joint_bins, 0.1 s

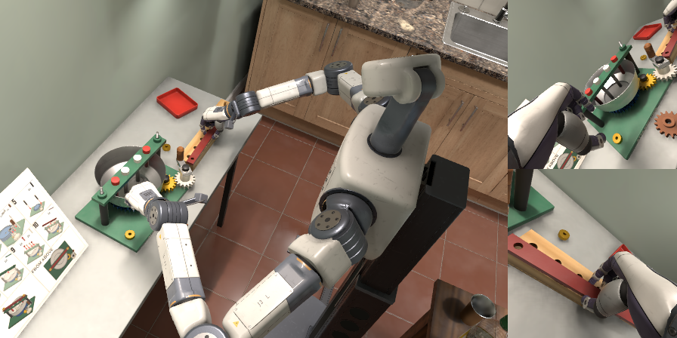R joints 49 58 -75 99 30 -48 59, 577 -298 54, 5 -1 -100, 100 1 5, 10, tips 15 29 124, 15 65 126, 6 43 73, -10 40 64, -21 39 58. L joints 48 61 -59 117 51 -43 24, 546 186 198, 22 -14 -97, -80 54 -26, 27, tips 15 -18 124, 15 -76 125, 6 -43 74, -10 -40 66, -21 -39 60. Torso joints 765. Base. Camera 154 828 1227, 14 -66 -74, -91 -38 17

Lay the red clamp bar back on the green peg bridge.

131 131 130 133 132 124 126 0 128 128 128 128 128 128 128 128 127 128 128 127 129 129 127 128 128 128 128 128 128 128 72 128 128 128 128 128 128 128 128 128 128 128 128 128 128 128 128 128 128 128
